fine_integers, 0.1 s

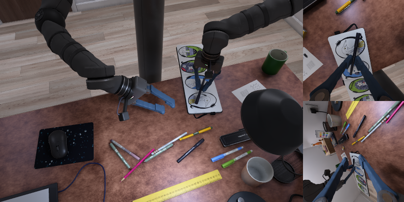R 552 145 143, -14 76 -63, 8 -63 -78, 36. L 377 279 58, 6 -1 -100, -22 -98 -1, 8. Camera 979 165 772, -57 -9 -82, -15 99 -1
55247,14497,14331,-22508,-1618,1152,3601,37742,27918,5756,31214,-3417,906,782

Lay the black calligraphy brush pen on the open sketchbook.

54888,14281,14163,-22898,-406,798,3601,36741,28569,3586,31282,-3024,-26,6
